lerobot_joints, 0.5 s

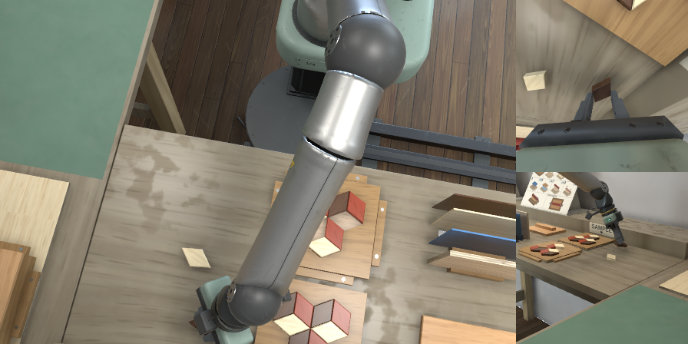R joints -10 50 -23 77 -4 40 56, 714 -123 44, 23 -36 -91, 84 55 0, 33. Torso joints 508. Camera 700 -30 990, -28 -6 -96, -19 98 0
{"j1.pos": -10.0, "j2.pos": 50.3, "j3.pos": -23.3, "j4.pos": 77.2, "j5.pos": -3.7, "j6.pos": 39.6, "j7.pos": 56.2, "grip.pos": 30, "t1.pos": 508.0}

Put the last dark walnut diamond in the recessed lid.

{"j1.pos": -13.8, "j2.pos": 31.6, "j3.pos": -17.3, "j4.pos": 106.2, "j5.pos": -10.3, "j6.pos": 22.3, "j7.pos": 40.2, "grip.pos": 20, "t1.pos": 507.9}
